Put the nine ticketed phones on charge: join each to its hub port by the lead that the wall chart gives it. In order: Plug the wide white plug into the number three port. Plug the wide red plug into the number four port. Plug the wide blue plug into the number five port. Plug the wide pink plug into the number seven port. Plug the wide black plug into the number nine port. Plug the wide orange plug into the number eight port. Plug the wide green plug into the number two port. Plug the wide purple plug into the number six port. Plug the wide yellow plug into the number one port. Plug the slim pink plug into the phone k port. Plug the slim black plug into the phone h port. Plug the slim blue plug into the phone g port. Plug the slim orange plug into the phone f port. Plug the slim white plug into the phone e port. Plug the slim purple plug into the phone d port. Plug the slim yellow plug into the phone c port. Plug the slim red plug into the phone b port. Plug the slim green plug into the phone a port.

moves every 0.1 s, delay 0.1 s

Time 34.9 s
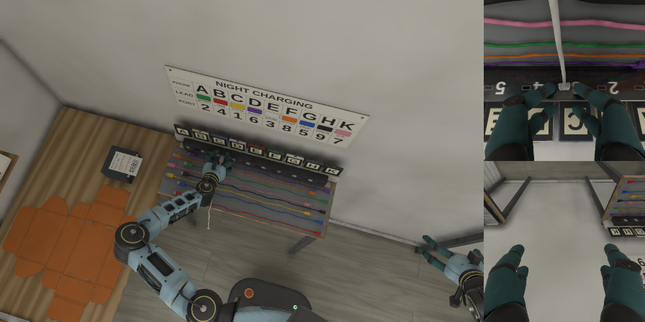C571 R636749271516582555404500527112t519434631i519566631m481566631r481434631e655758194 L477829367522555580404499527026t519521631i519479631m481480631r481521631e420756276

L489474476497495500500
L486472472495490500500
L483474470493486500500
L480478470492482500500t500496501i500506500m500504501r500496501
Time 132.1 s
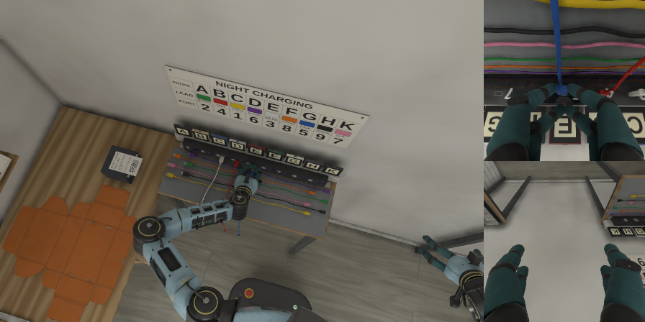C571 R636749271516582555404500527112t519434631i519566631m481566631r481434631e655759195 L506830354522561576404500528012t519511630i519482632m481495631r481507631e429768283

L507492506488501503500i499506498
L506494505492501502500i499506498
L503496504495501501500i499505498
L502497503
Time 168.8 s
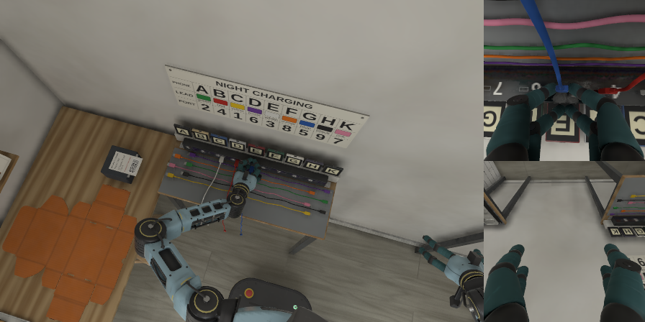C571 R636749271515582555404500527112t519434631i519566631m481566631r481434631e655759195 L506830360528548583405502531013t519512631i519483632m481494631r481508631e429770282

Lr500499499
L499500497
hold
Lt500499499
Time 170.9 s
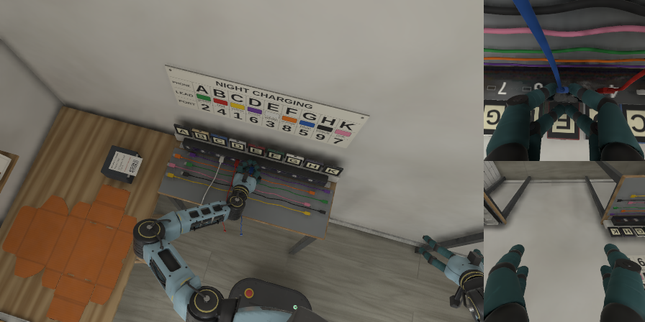C571 R636749271515582555404500527112t519434631i519566631m481566631r481434631e655759195 L506830358528548583405502531014t519513631i519483632m481494631r481508631e428770281

Lt500493498i500507498m500508497r500492497
L499500500t500493497
Lm500507497
L500500501i499507498
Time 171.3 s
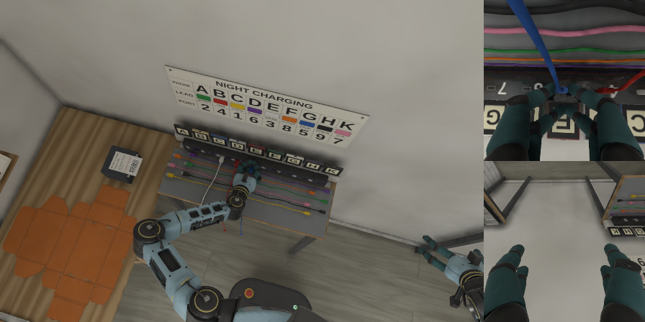C571 R636749271515582555404500527112t519434631i519566631m481566631r481434631e655759195 L506830358528548583405502531012t519511630i519483632m481495631r481508630e428770281

L500500501i499508498
L500500502i499508498
hold
hold
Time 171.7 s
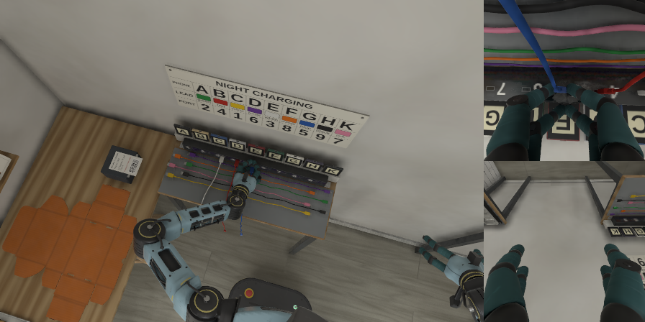C571 R636749271515582555404500527112t519434631i519566631m481566631r481434631e655759195 L506830358528548583405502531012t519510629i519482632m481495631r481508631e429770281

hold
L499499501501502500500t500493497i499511496m500510495r500489495
L499499501501504499500t500485493i499523490m500521488r500479488
L498499501501505498500t500478487i499535481m500531477r500468478
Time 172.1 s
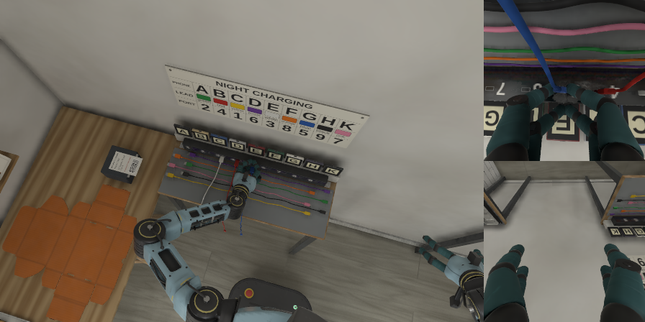C571 R636749271515582555404500527112t519434631i519566631m481566631r481434631e655759195 L506830359529548583405502532012t519510629i519482632m481495631r481507631e429770281

L498500501501506498500t500478486i499536479m500532475r500467476
L498500502501507498500i499537479
L498500502501508498500i499537479
L498499502501507498500t499481489i499537479m500531476
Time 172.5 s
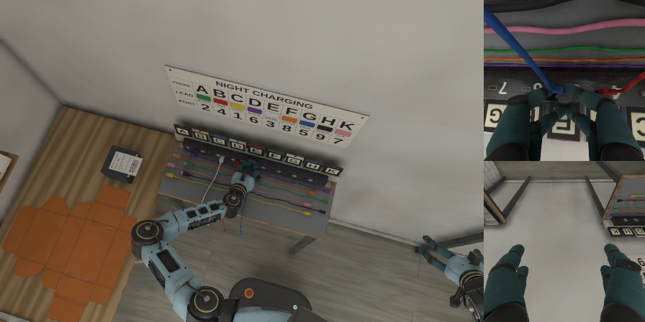C571 R636749271515582555404500527112t519434631i519566631m481566631r481434631e655759195 L506830359535547581407503537009t519507627i519482632m481497630r481506630e427770280

L498499502500505498500i499538478
L499499503
L500499504
L500499505
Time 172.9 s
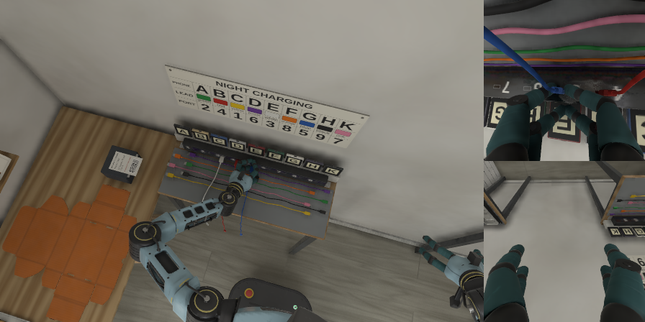C571 R636749271515582555404500527112t519434631i519566631m481566631r481434631e655759195 L505830359540546579410505543009t519506627i519482632m481497630r481506630e426769279

L500499505t500481489i499538478
L500499506501500500500i499538478
L500499507i499538478
Li498538478
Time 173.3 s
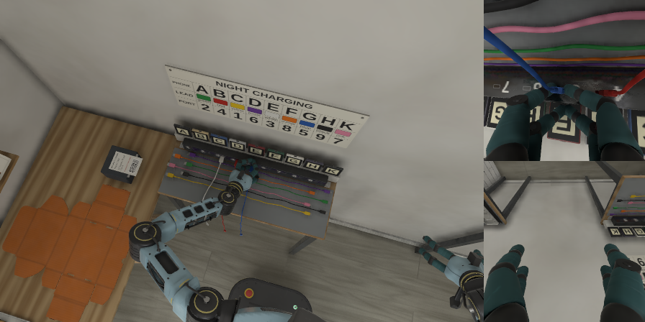C571 R636749270515582555404500527112t519434631i519566631m481566631r481434631e655759195 L505830360541547578410506544009t519506627i519481632m481497630r481506630e426769279

Lt500481489i498538478
L500499506i498539478
Li498539478
Li498539478
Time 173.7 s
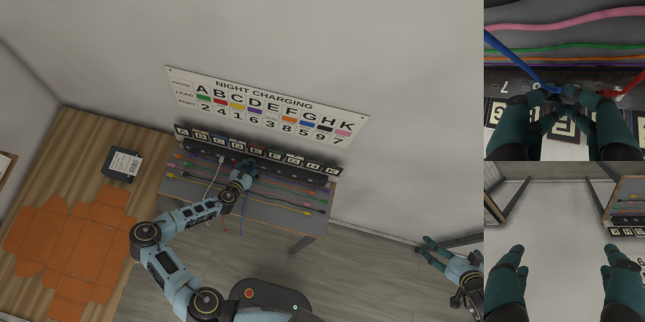C571 R636749270515582555404500527112t519434631i519566631m481566631r481434631e655759195 L506830360541547578410506544009t519505626i519481632m481497630r481506630e427769279

Li498539478
Li498539478
Li498539478
Lt499484491i498536481m500529479r500471480
L501499504501498500500t499489495i498528488m500521487r500478487
L501499503501497501500t499493498i498521493m500515492r500484492
L501499502501496501500t500497499i498517494m500511494r500488494
L501499501501495501500t500499500i498514495m500508496r500492496
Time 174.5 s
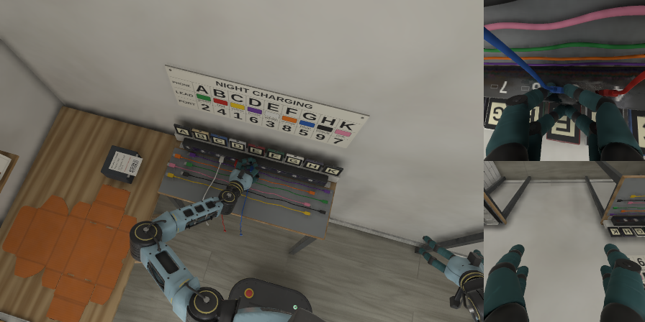C571 R636749270515582555404500527112t519434631i519566631m481566631r481434631e655759195 L506830360540547579410505543009t519506627i519480633m481496630r481507630e427769280

L502499501500494502500t500500501i499512496m500506497r500494497
L502499500500493502500t499501502i499510497m500504498r500495498
L502499500500493502500t499501502i499508498m500503499r500496499
L501499499500493502500t499501501i499507498m500503499r500497499
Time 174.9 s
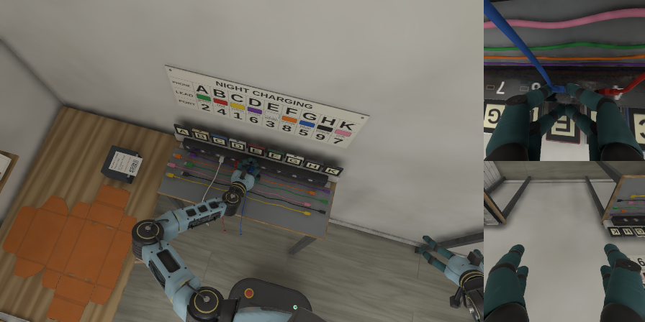C571 R636749271515582555404500527112t519434631i519566631m481566631r481434631e655759195 L506830360535548581407504538012t519509629i519481632m481495631r481507631e428770281

L501499499i500506498m500502499r500498499
L501499499501496501500t500501500
Li500504499m500502499r500498499
hold
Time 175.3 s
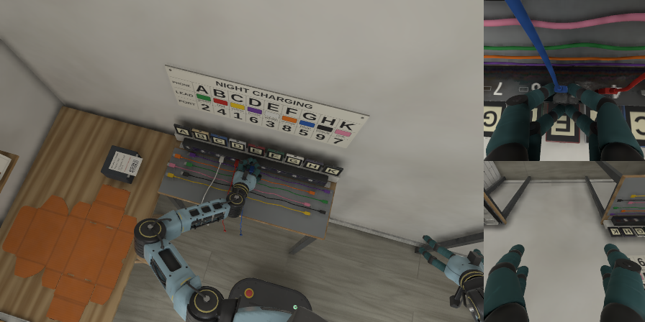C571 R636749271515582555404500527112t519434631i519566631m481566631r481434631e655759195 L506830360529548583405502532013t519511630i519482632m481495631r481508631e429771281

Lm500501499r500499499
hold
hold
L498499495
L497499491m500501500r500499500
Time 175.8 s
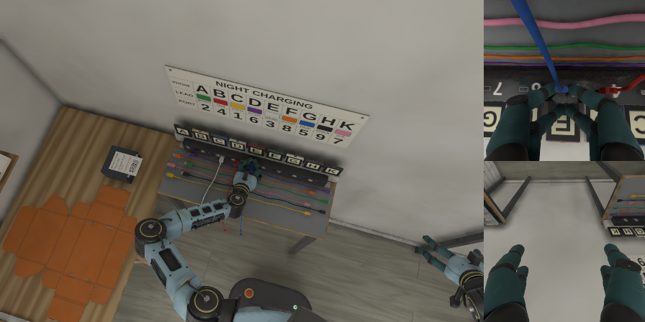C571 R636749271515582555404500527112t519434631i519566631m481566631r481434631e655759195 L506830360528548583405502531013t519512630i519483632m481494631r481508630e429771282

L497499487
L496498486
L497498489t500499500
hold
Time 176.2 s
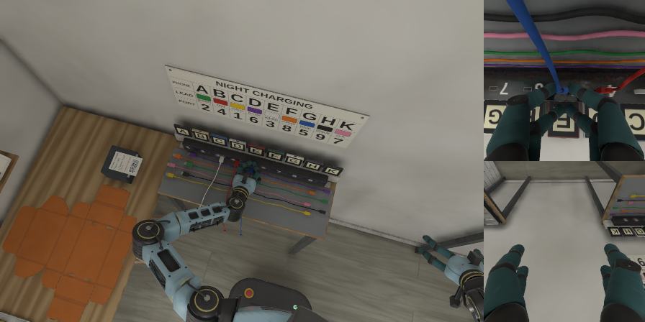C571 R636749271515582555404500527112t519434631i519566631m481566631r481434631e655759195 L505829356528548583405502531013t519512630i519483632m481494631r481509631e428771280

hold
hold
hold
hold
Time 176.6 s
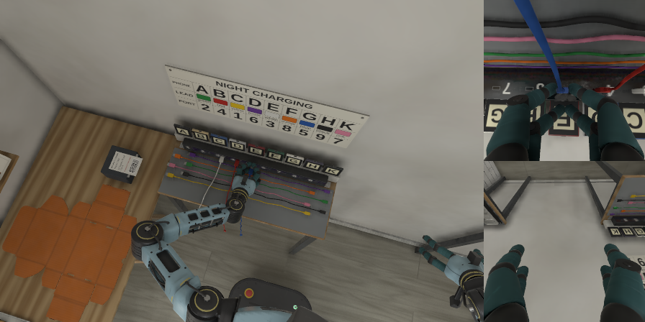C571 R636749271515582555404500527112t519434631i519566631m481566631r481434631e655759195 L505829355528548583405502531014t519513631i519483632m481494631r481509631e427770280

hold
hold
hold
Lt500496498i500505498m500504498r500495498
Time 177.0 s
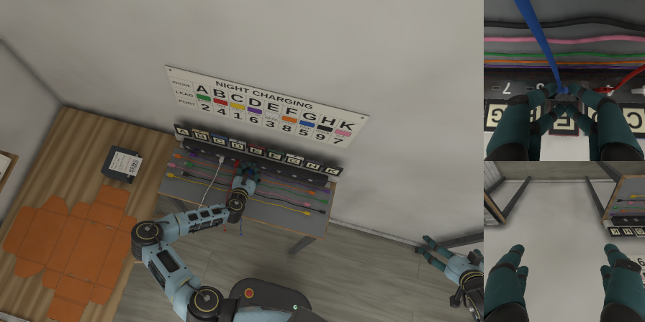C571 R636749271515582555404500527112t519434631i519566631m481566631r481434631e655759195 L505829355528548583405502531014t519513631i519483632m481494631r481509631e427770280

Lt500487494i500514495m500515492r500484493
Lt500479489i500526487m500527483r500473484
Lt500475485i500535480m500533475r500467476
Lt500477486
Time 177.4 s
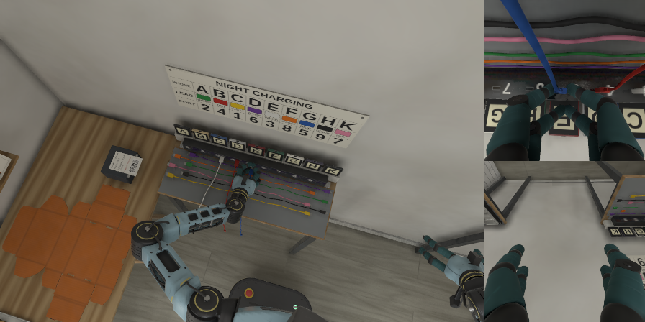C571 R636749271515582555404500527112t519434631i519566631m481566631r481434631e655759195 L505829355528548583405502531010t519510629i519483631m481496630r481506630e427770280

Lm500532476
hold
Lt500479488
hold
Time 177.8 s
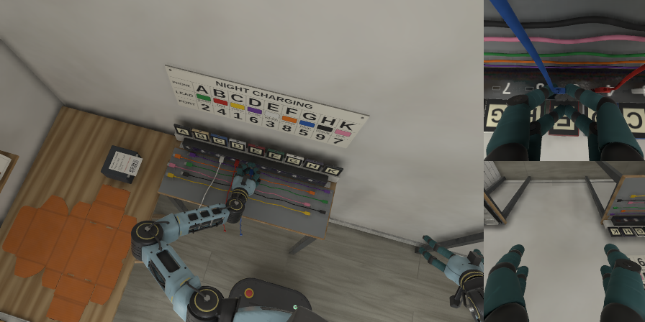C571 R636749271515582555404500527112t519434631i519566631m481566631r481434631e655759195 L505829355528548583405502531009t519508628i519483632m481496630r481506630e427770280

hold
L499500500500501499500
L499500500501503498500
L498501501503506497500
L498501501504508497500t500478487i499536480
L498501502504508497500
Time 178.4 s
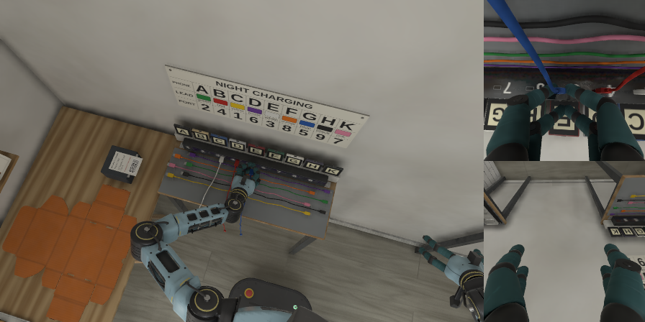C571 R636749271515582555404500527112t519434631i519566631m481566631r481434631e655759195 L505829356531547583406503534009t519508628i519483632m481496630r481506630e427770279

L499500503504508497500i499536480
L499500503i499536480
L500500503i499536479
L500500504i499537479
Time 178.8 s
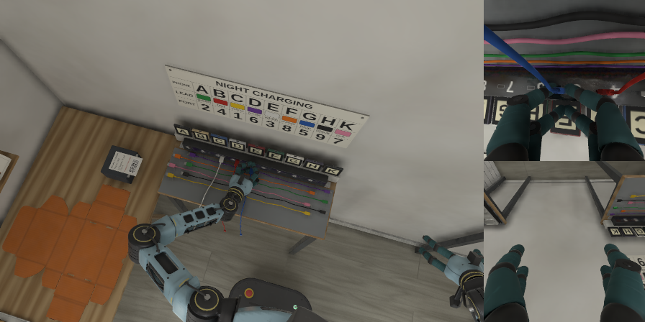C571 R636749271515582555404500527112t519434631i519566631m481566631r481434631e655759195 L505830357539542582409504541009t519507628i519482632m481496630r481506630e425771277

L501500505500501499500i499537479
L501499505i499537480
L501499505i498536480
L501499506i498537480
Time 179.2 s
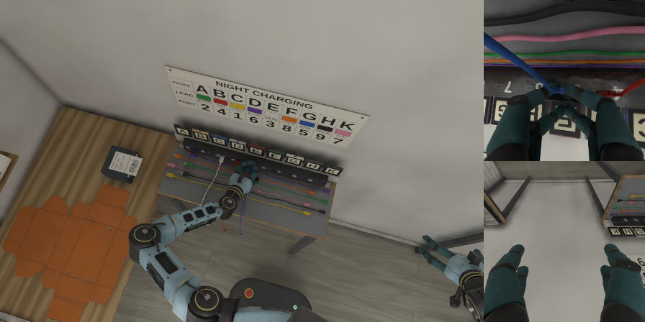C571 R636749271515582555404500527112t519434631i519566631m481566631r481434631e655759195 L505830358540542581410505543009t519507628i519482632m481496630r481506630e426771278

L501499506i498537479
L501499507i498538479
L501499507t499481488i498538478
L501499507i498539478e505498506
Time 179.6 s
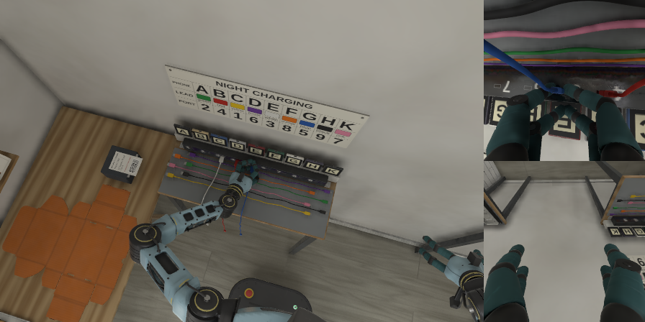C571 R636749270515582555404500527112t519434631i519566631m481566631r481434631e655759195 L506830359541542581410505543009t520506627i519481633m481496630r481506630e426771278

L501499507i498539478e504498505
L502499507i498539478
L502499507i498539478
L502499507t500483490i498540478
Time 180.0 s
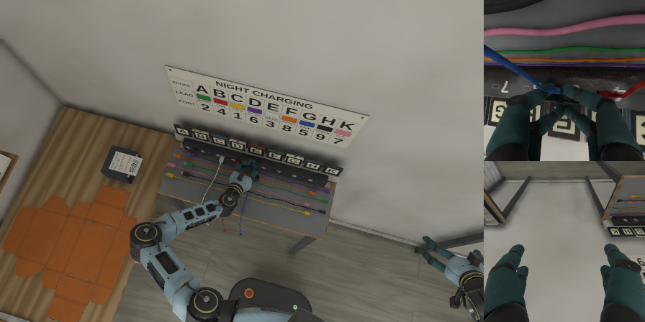C571 R636749270516582555404500527112t519434631i519566631m481566631r481434631e655759195 L506830360541542581410505543008t519504625i519480633m481496630r481506630e427770279

Li498540478
Li498540478
Li498540477
Li498540477
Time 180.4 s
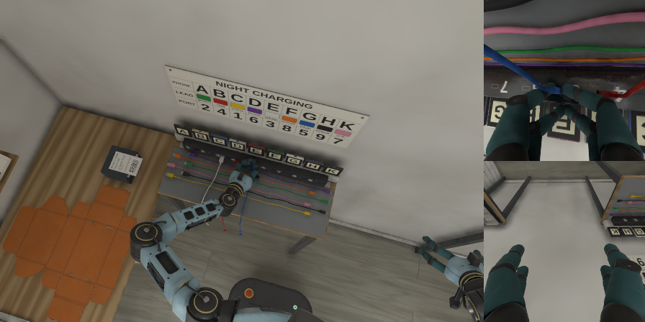C571 R636749270516582555404500527112t519434631i519566631m481566631r481434631e655759195 L506830360541542581410505543008t520504625i519480633m481496630r481506630e427770279

Lt499484491i498540477
Li498540477
L501498506i498540477
Li498540477
L500498506i498540477
L500498507i498540477
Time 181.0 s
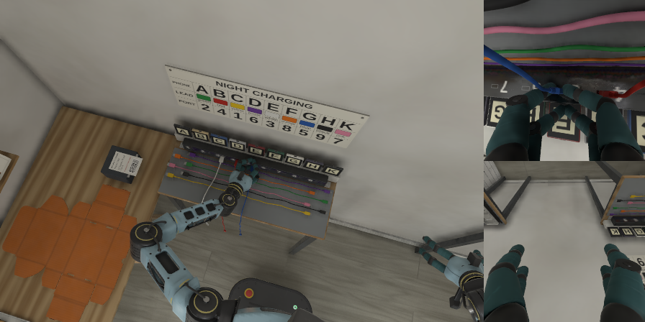C571 R636749270516582555404500527112t519434631i519566631m481566631r481434631e655759195 L506830360541542581410505543008t520504625i519480633m481496630r481506630e427770279

Li498540477
Li498540477
L500498508i498540477
Li498540477
